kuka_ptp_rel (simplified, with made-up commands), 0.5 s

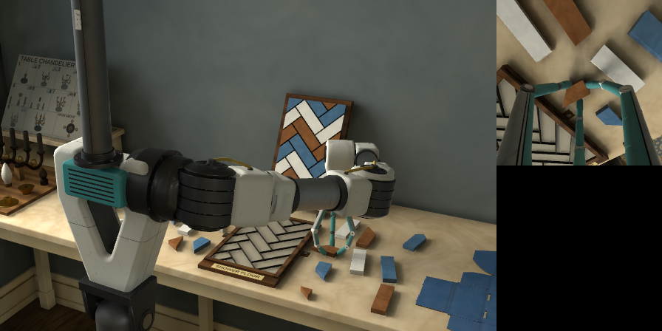R joints 77 37 -84 61 -99 82 2, 656 -237 15, 0 0 -100, -93 -37 0, 35, tips 0 -24 199, 18 11 199, -22 14 199. Torso joints 391. Base. Camera -837 -732 916, 82 42 -38, 46 -89 0

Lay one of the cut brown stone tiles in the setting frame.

PTP_REL {A1 3.24, A2 -2.64, A3 0.15, A4 2.53, A5 0.42, A6 3.69, A7 -3.44}
GRIP(19.5)
